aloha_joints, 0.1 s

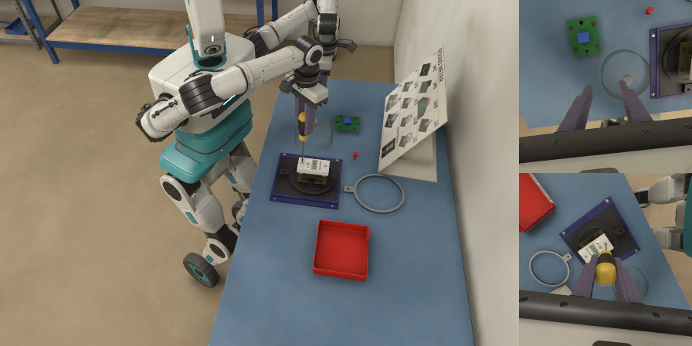R joints 132 6 -104 82 -47 88 -2, 396 27 240, 0 1 -100, -95 30 0, 29. L joints 127 67 -99 126 -63 101 -94, 321 271 178, 0 0 -100, 41 -91 0, 50. Torso joints 323. Base. Camera 852 -764 1057, -42 52 -75, 81 59 -5
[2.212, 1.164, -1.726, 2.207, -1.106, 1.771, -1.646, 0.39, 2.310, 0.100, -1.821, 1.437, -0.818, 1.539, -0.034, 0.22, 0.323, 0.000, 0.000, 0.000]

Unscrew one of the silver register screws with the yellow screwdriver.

[2.209, 1.165, -1.728, 2.210, -1.110, 1.768, -1.646, 0.39, 2.387, 0.075, -1.920, 1.445, -0.731, 1.481, 0.404, 0.00, 0.325, 0.000, 0.000, 0.000]
